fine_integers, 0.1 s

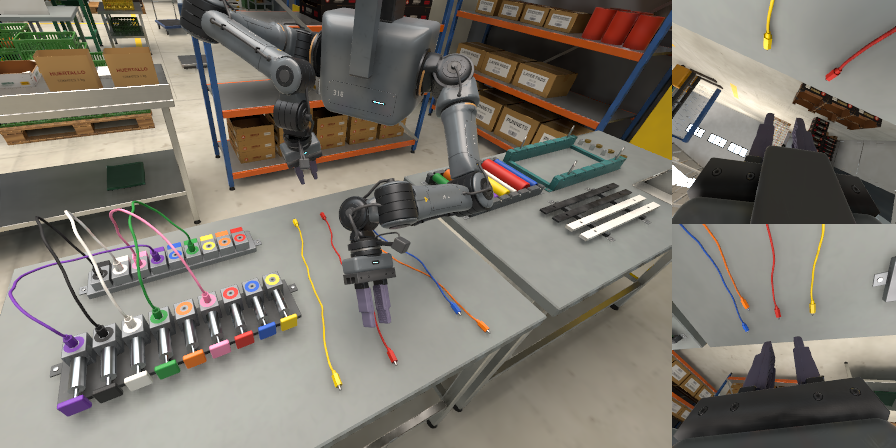R 353 -33 191, -31 3 -95, 72 -65 -26, 28. L 662 296 141, 60 50 -63, -76 59 -27, 28. Base. Camera 1027 341 678, -70 -29 -65, -43 90 7
35345,-3296,19069,-26830,-12332,4068,2832,66240,29648,14145,-11202,19575,1837,2831,0,0,0

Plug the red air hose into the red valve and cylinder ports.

32060,-643,14965,-28449,-13108,4888,2832,64662,32740,11587,-9410,20164,3466,2831,-15,9,3
